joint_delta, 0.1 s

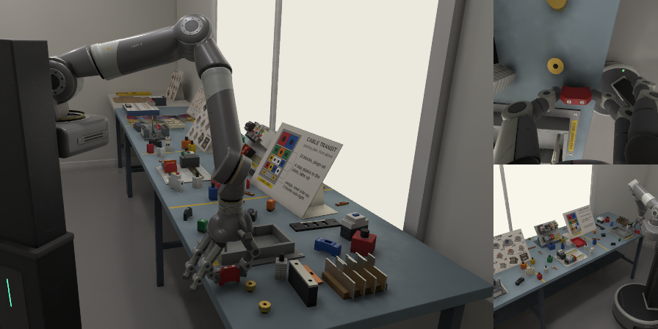R joints 57 68 -40 103 59 46 70, 66 -520 34, 0 0 -100, -73 68 0, 49, tips 0 -37 175, 30 105 171, 0 35 178, -30 105 171. Torso joints 922. Base. Camera -795 -907 608, 89 36 -29, 38 -92 3

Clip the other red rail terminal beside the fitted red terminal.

R489476485515479513506485t500526492i500493504m500461486r500492504 B500500500
